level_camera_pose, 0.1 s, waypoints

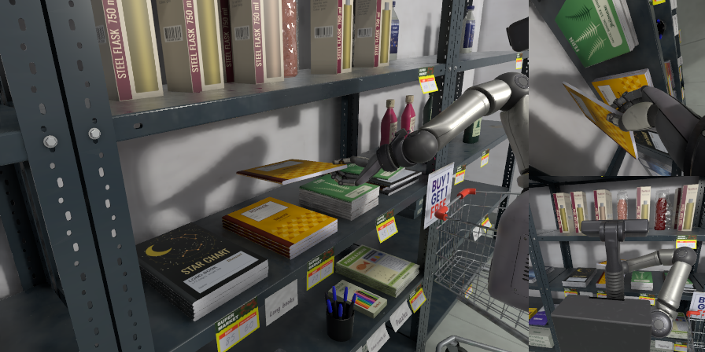R 165 276 879, -86 -19 47, -16 98 9, 4, tips 14 39 103, 19 55 105, 4 55 104, -11 53 102. Base. Camera 459, -2 32 95, 100 5 0
R541569470414481547484598509004t500500500i500500500m500500500r500500500 B500500500

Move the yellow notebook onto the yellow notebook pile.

R544574465408476531478597509000t504530481i498481493m500491496r500495498
